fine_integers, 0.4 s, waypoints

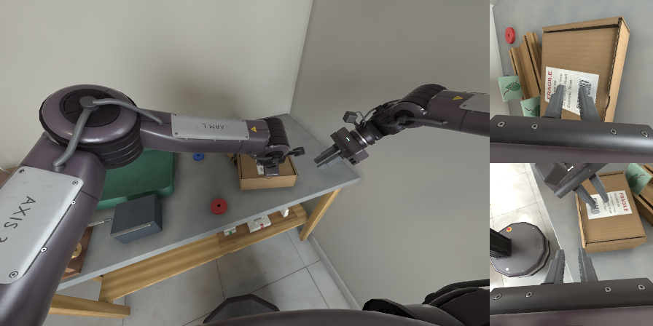R 484 -312 169, 6 65 -76, 100 -8 1, 20. L 568 -167 105, 58 -21 -79, -80 3 -60, 22. Base. Camera 137 -14 553, 70 -9 -71, -13 -99 0
48362,-31154,16901,-18881,-17543,-7073,1997,56763,-16702,10491,-18164,20097,-8208,2206,0,0,0

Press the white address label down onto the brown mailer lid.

48237,-31215,16938,-18879,-17538,-7068,1997,57151,-16814,9672,-18199,20157,-8127,2206,-8,6,-1
